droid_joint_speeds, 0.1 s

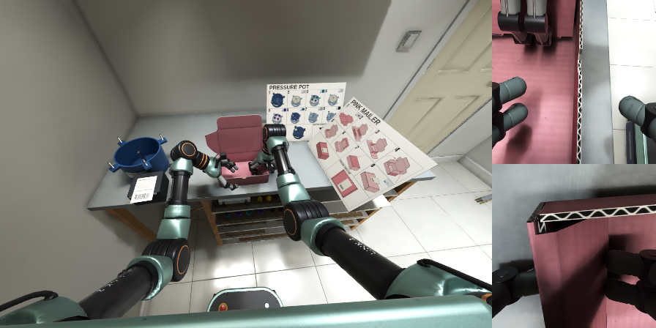R joints 42 -12 62 -2 -103 -86, 615 -105 812, -1 12 -99, -6 99 12, 37, tips 0 -25 128, 12 29 130, -12 29 130. L joints 27 -8 85 39 -102 19, 558 23 862, 5 -71 -71, -100 -7 0, 72, tips 0 44 142, 12 -45 145, -12 -45 145. Torso joints 661. Base. Head -3 48. Camera 133 -3 1421, 67 -3 -75, -5 -100 0

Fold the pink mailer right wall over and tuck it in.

[0.01, 0.14, 0.03, 0.41, -0.06, 0.02, 0.73, 0.000, 0.011, 0.000, 0.000, 0.000, 0.000, 0.000, 0.000, 0.000, 0.12, 0.04, -0.01, 0.18, -0.10, 0.06, 0.22, 0.000, -0.018, 0.000, 0.000, -0.047, 0.014, 0.000, -0.042, 0.014, 0.000, 0.000, 0.000, 0.00, 0.00, 0.00]
